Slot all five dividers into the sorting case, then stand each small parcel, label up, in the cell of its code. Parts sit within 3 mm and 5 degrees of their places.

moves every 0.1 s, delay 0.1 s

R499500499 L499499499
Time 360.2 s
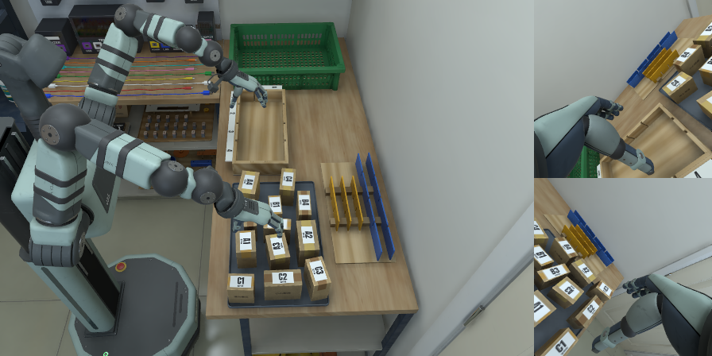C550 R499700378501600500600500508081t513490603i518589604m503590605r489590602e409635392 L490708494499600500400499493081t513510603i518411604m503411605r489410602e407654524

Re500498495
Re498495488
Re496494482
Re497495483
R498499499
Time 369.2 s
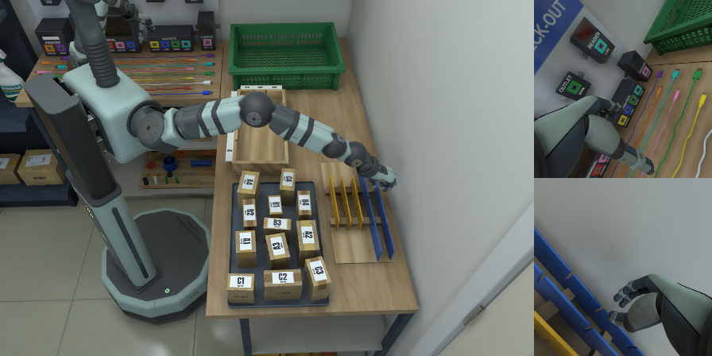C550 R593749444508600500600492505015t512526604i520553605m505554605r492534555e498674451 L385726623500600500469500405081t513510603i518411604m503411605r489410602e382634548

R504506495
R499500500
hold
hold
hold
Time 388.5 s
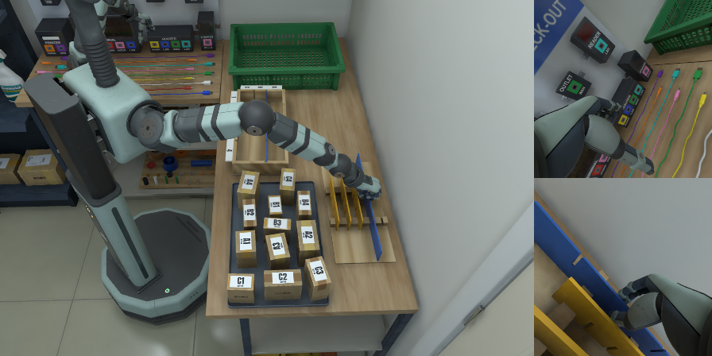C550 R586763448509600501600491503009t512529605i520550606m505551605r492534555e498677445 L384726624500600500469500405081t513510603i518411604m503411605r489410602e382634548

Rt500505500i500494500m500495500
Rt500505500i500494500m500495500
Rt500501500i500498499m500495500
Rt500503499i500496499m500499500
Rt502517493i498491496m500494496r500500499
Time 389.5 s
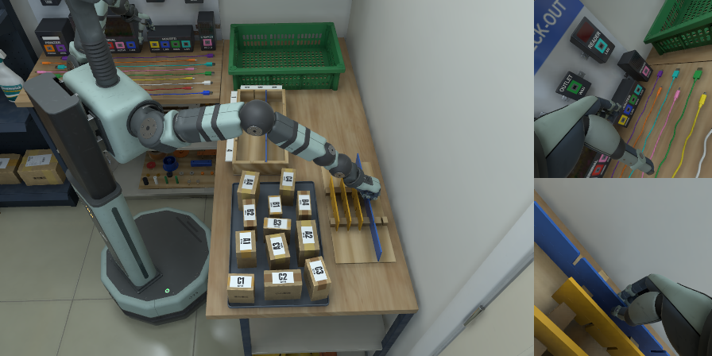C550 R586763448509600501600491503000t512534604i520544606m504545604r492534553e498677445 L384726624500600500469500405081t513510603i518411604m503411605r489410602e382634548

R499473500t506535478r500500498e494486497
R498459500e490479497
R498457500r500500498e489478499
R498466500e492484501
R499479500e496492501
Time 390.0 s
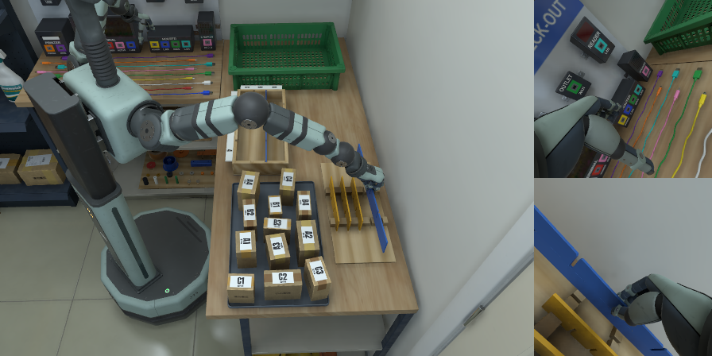C550 R586749448509600501600491503000t512534604i520544606m504545604r492534550e494668444 L384726623500600500469500405081t513510603i518411604m503411605r489410602e382634548

Rr500501498
R499497500
hold
hold
Rr500501499
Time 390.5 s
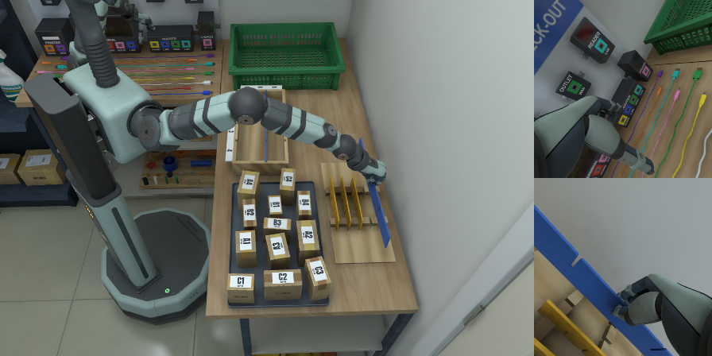C550 R586744448509600501600491503000t512534604i520544606m504545604r492535547e492666444 L384726623500600500469500405081t513510603i518411604m503411605r489410602e382634548

Rr500497502
hold
hold
hold
hold
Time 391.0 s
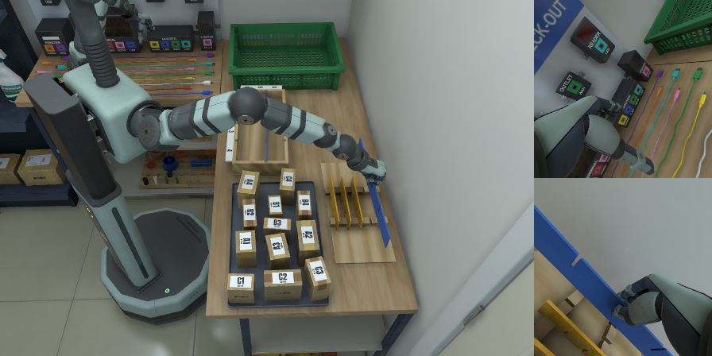C550 R586744448509600501600491503000t512534604i520544606m504545604r492532549e492666444 L384726624500600500469500405081t513510603i518411604m503411605r489410602e382634548

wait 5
R493491505
R486483512
R474476524500501500500
R463477533
R455483540
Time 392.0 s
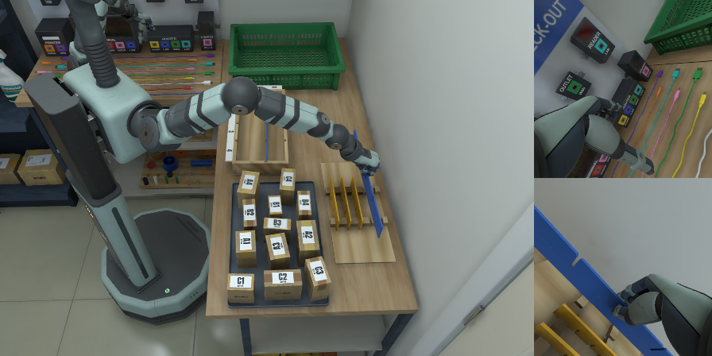C550 R577736457509600501600491502000t512534604i520544606m504545604r492532549e486655447 L384726623500600500469500405081t513510603i518411604m503411605r489410602e382634548

R451493543500501501500
R450498545
R451500544501501501500
R451499544
R451498544
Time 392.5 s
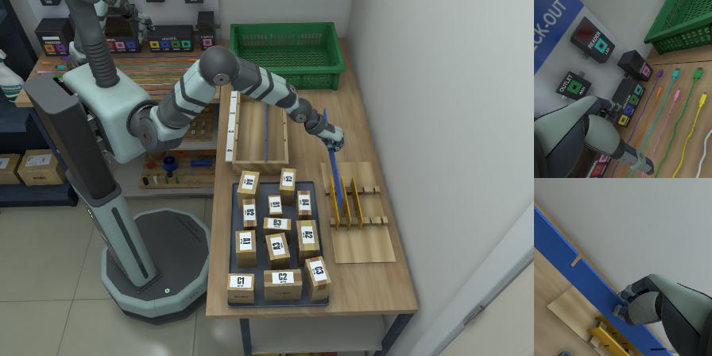C550 R554735478508600502600492501000t512534604i520544606m504545604r492532549e476644455 L384726624500600500469500405081t513510603i518411604m503411605r489410602e382634548

R451499544500501500500e480487527
R451499544501501500500e480489529
R451499544e477491533
R452499544501501500500e475493536
R451500544
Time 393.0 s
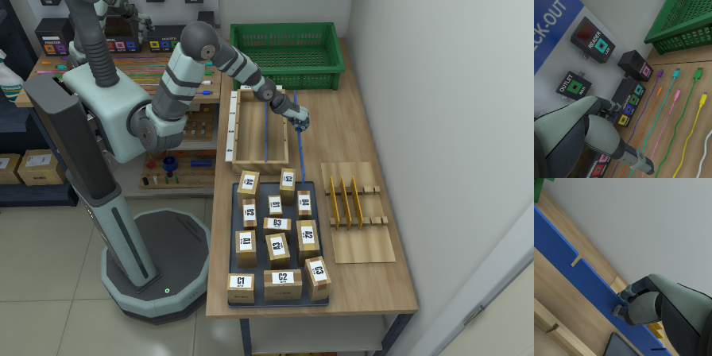C550 R529735501508600503600492499000t512534604i520544606m504545604r492532549e464637469 L384726624500600500469500405081t513510603i518411604m503411605r489410602e382634548

R452499544501501501500
R452500544
R453502543501501500500
R455511541e478509534
R460520536501501501500e494515532
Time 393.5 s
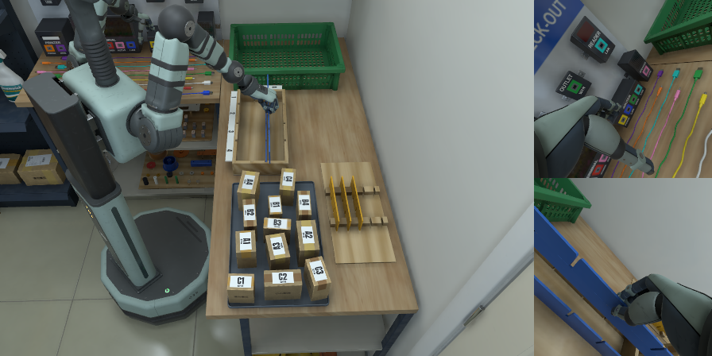C550 R502736527508600504600492498000t512534604i520544606m504545604r492532549e446637491 L384726624500600500469500405081t513510603i518411604m503411605r489410602e382634548

R470523527e506516526
R482519517e511514518
R491511507e509509510
Re505504503
hold
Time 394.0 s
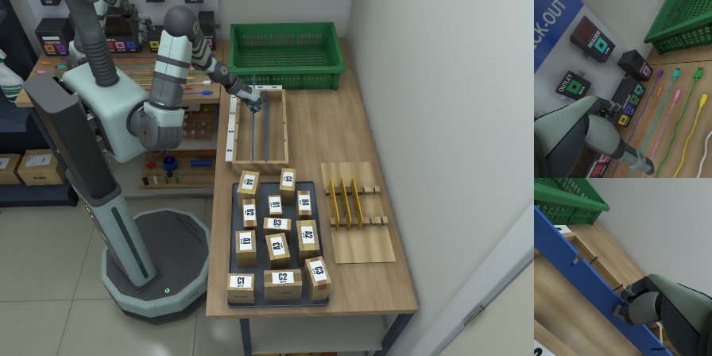C550 R493745535507600505600493497000t512534604i520544606m504545604r492532549e449642499 L384726624500600500469500405081t513510603i518411604m503411605r489410602e382634548

hold
hold
hold
R501500499
R502500498
hold
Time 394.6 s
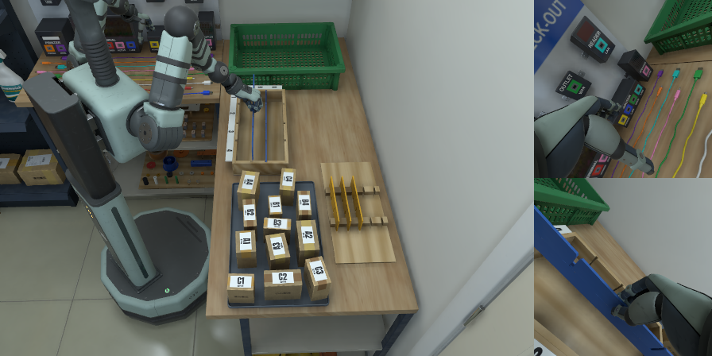C550 R493745535507600505600493497000t512534604i520544606m504545604r492532549e449643498 L384726624500600500469500405081t513510603i518411604m503411605r489410602e382634548

hold
hold
R498499500
R496499501501501500500
R497500501
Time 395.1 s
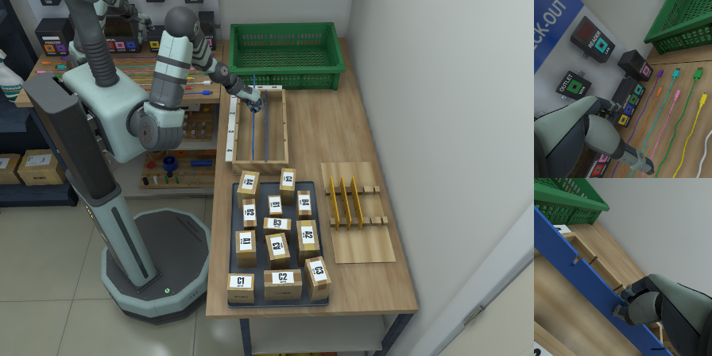C550 R493745535507600505600493497000t512534604i520544606m504545604r492532549e449643498 L384726624500600500469500405081t513510603i518411604m503411605r489410602e382634548

R499502499
R500506499
R500508498
R499508498
R499506498
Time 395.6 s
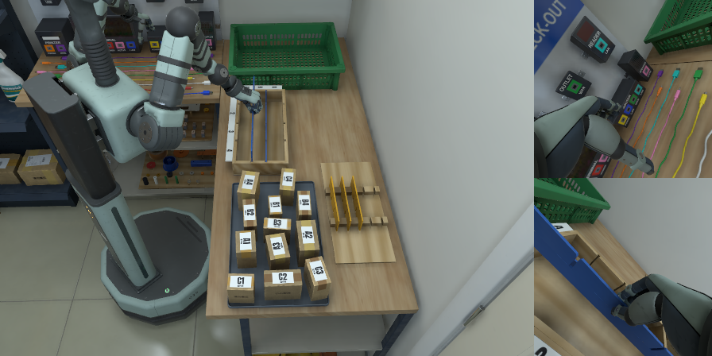C550 R493748535507600505600493496000t512534604i520544606m504545604r492532549e449644501 L384726624500600500469500405081t513510603i518411604m503411605r489410602e382634548

R499504497
R500502497
R500503498499500500500
R500504499
R500507499498500500500
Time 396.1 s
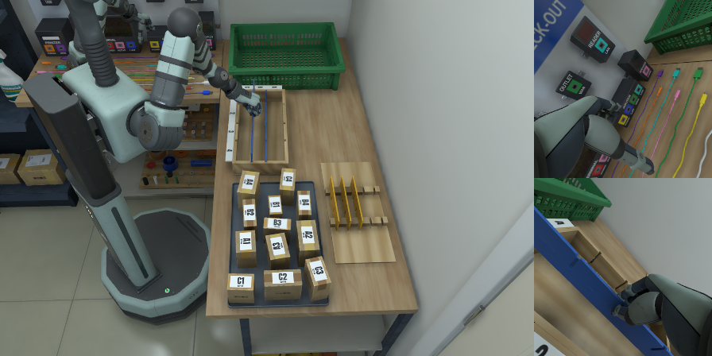C550 R493750535507600504600493496000t512534604i520544606m504545604r492532549e450646502 L384726624500600500469500405081t513510603i518411604m503411605r489410602e382634548

R500509500
hold
hold
R499499498
hold
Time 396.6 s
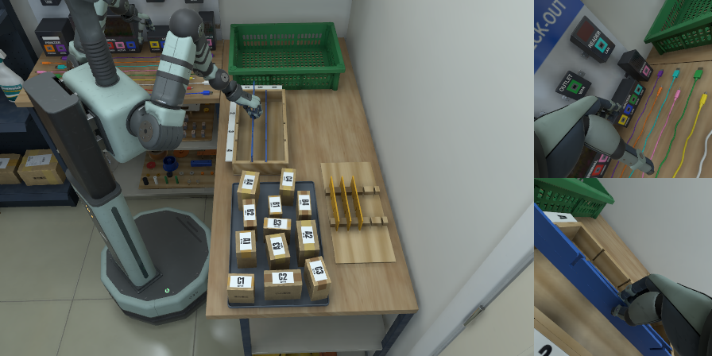C550 R493752535507600503600493496000t512534604i520544606m504545604r492532549e450648504 L384726624500600500469500405081t513510603i518411604m503411605r489410602e382634548

R500501499
R500506499499500500500e507506503
R500511500e511510506
R500516500e515514508
R500519499499500500500e513516511
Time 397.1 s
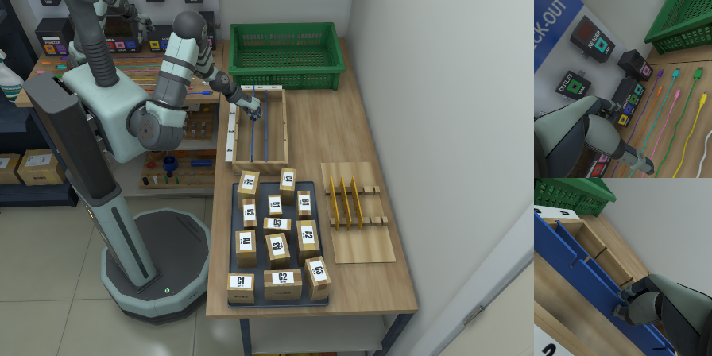C550 R493757536507600502600493496000t512534604i520544606m504545604r492532549e454651507 L384726624500600500469500405081t513510603i518411604m503411605r489410602e382634548

R499517499
R499513499
R499507499
hold
hold
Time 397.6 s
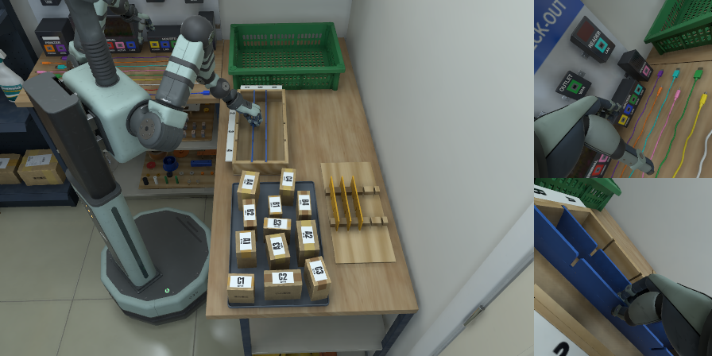C550 R493762536507600501600493496000t512534604i520544606m504545604r492532549e456656510 L384726624500600500469500405081t513510603i518411604m503411605r489410602e382634548

hold
Rt504528485i496485493m500488493
Rt501510496i499495498m500496498
Rt500499500i500501500m500501500
hold
Ri499501500
Rt500500499m500501500
Rt500498500i500503500m500503500
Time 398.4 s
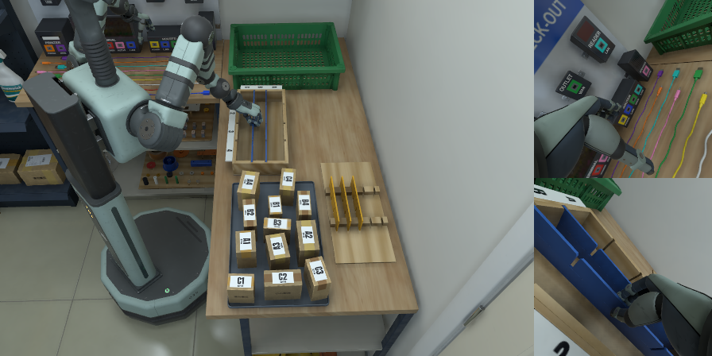C550 R493763536507600501600493496002t511532604i520546606m504547605r492532549e456656510 L384726624500600500469500405081t513510603i518411604m503411605r489410602e382634548

Rt501493500i500508499m500508500r500500502
Rt501492500i500509499m500508500r500501504
Rt501494500i500506499m501505500
Rt500498500i500502500m501501500r500501504
Rr500501503
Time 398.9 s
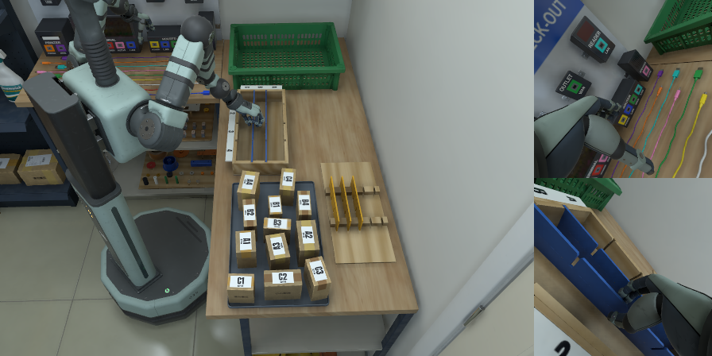C550 R492763536507600501600493496018t512525604i520554605m505555605r492533553e456656510 L384726624500600500469500405081t513510603i518411604m503411605r489410602e382634548

R500498499
R500492499i500499500
R500482499
R500465499
R502453497
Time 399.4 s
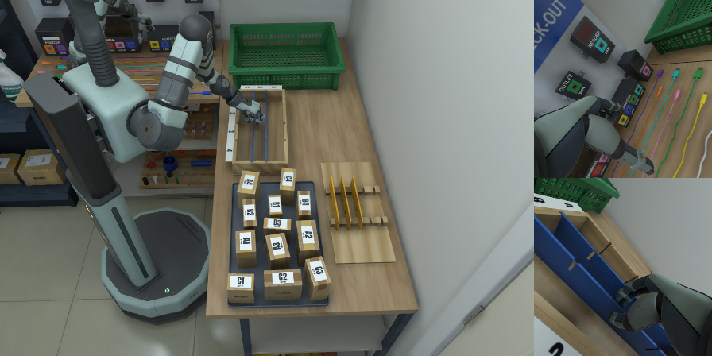C550 R493755536507600501600493496017t512525604i520554605m505554605r492534555e454650506 L384726624500600500469500405081t513510603i518411604m503411605r489410602e382634548

R508453489
R517462480500499500500
R529477468
R538490459
R544497453500499500500
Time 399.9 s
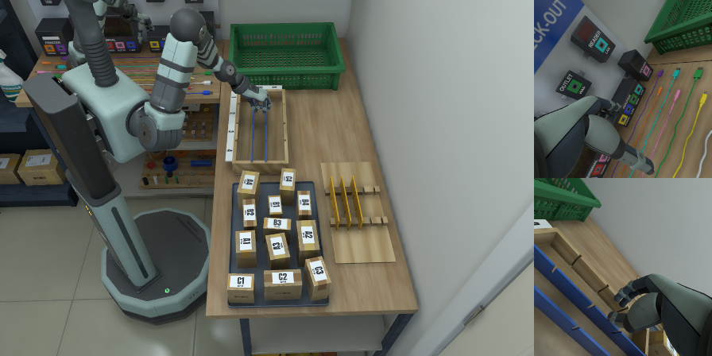C550 R501739526507600501600493497017t512525604i520553605m505554605r492534555e455640490 L384726624500600500469500405081t513510603i518411604m503411605r489410602e382634548

R546499450
R545500449500499500500
R545499450499499499500
R545499451499499499500
R545499451
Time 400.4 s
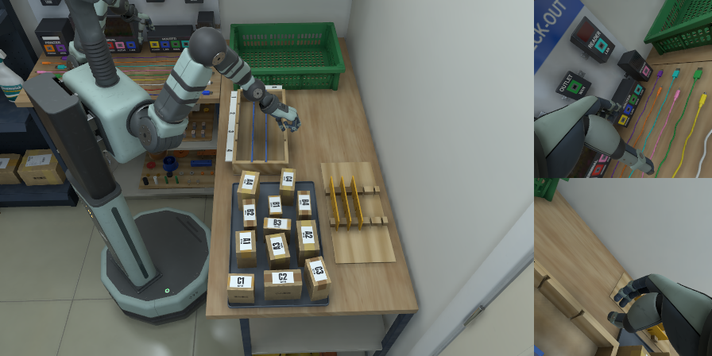C550 R528739498507600501600493499017t512525604i520553605m505554605r492534555e471641463 L384726624500600500469500405081t513510603i518411604m503411605r489410602e382634548

R545499451500499499500
R545499450e515516455
R545500450e513518461
R545500451500499500500
R545499451499498499500
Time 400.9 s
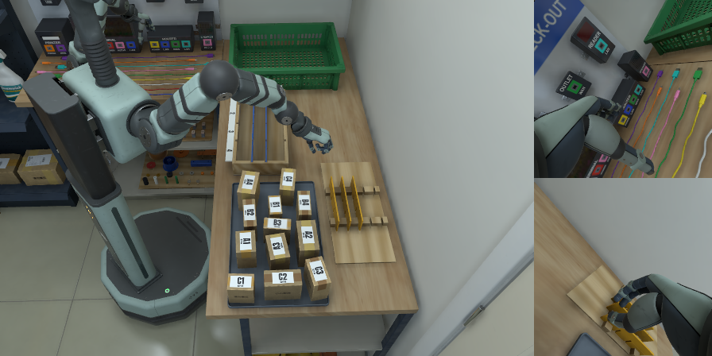C550 R549739475508600501600492500017t512525604i520553605m505554605r492534555e477647444 L384726623500600500469500405081t513510603i518411604m503411605r489410602e382634548

R545499452
R544502453e515519491
R541508455500499500500e518522496
R533521463
R523532474
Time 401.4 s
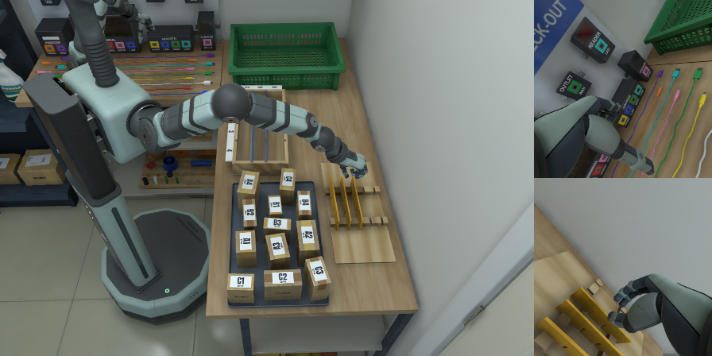C550 R573742450508600500600492503017t512525604i520553605m505554605r492534555e484657436 L384726624500600500469500405081t513510603i518411604m503411605r489410602e382634548

R511531487500500499500
R503522495
R499510500
hold
hold
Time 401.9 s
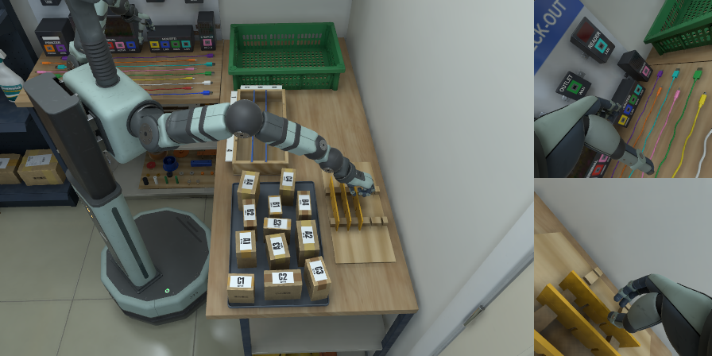C550 R577754445508600500600492503017t512525604i520553605m505554605r492534555e490668434 L384726624500600500469500405081t513510603i518411604m503411605r489410602e382634548

hold
hold
hold
R497498501
hold
R497498501
